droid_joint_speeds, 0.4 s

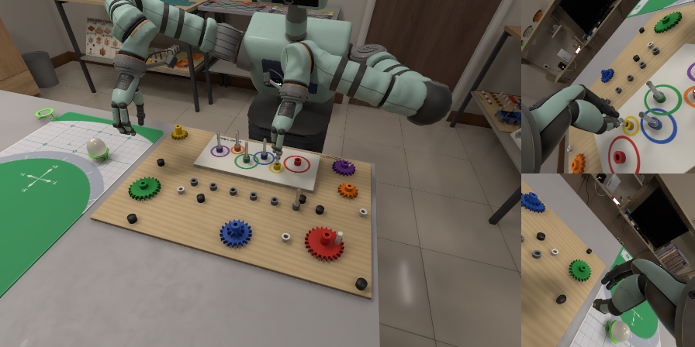R joints 143 89 -103 109 -117 75 -148, 635 -272 126, 0 0 -100, 100 -1 0, 27, tips 12 19 104, 20 59 105, 6 59 106. L joints 113 53 -60 121 108 -125 132, 553 52 83, 0 0 -100, -100 0 0, 1, tips 13 -32 105, 20 -43 106, 6 -48 106. Torso joints 37. Base. Camera 1075 151 482, -71 -19 -67, -29 96 3

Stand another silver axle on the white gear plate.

[0.00, 0.00, 0.00, 0.00, 0.00, 0.00, 0.00, 0.66, 0.000, 0.000, 0.000, 0.000, 0.000, 0.000, 0.000, 0.000, 0.000, -0.05, -0.01, -0.02, 0.02, -0.07, 0.02, 0.00, 1.00, 0.000, 0.000, 0.000, 0.000, 0.000, 0.000, 0.000, 0.000, 0.000, 0.000, 0.000, 0.000, 0.000]
